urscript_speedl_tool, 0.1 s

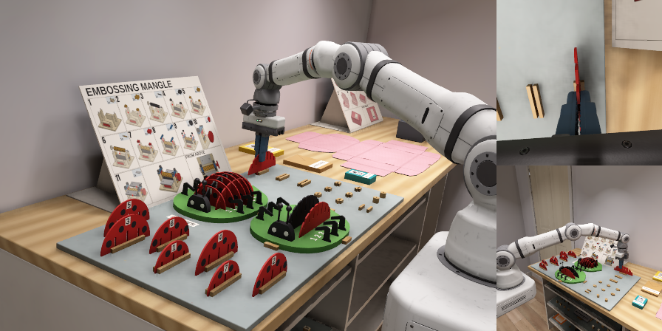R 71 395 1437, 0 100 0, -85 0 53, 2. Base. Camera 459, 3 28 96, 100 -10 0

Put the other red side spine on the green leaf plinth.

speedl(in_tool([0.003, -0.002, -0.031, 0.00, 0.00, 0.00]), a=5)
rq_move(255)
set_base([0.000, 0.000, 0.00])
